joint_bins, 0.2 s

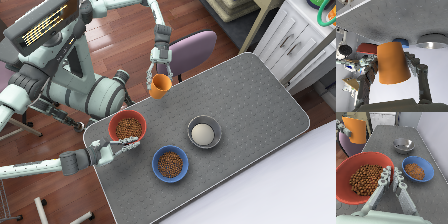R joints -13 96 17 118 -53 37 -26, 548 -250 965, 56 66 -51, 71 -70 -13, 6. L joints 70 55 -61 116 -74 41 -2, 548 9 975, 28 -88 -38, 85 41 -33, 72. Torso joints 284. Camera 734 -391 1779, -13 35 -93, 93 37 1

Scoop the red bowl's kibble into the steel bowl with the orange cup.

119 155 139 126 125 121 124 1 123 128 132 126 144 124 140 147 128
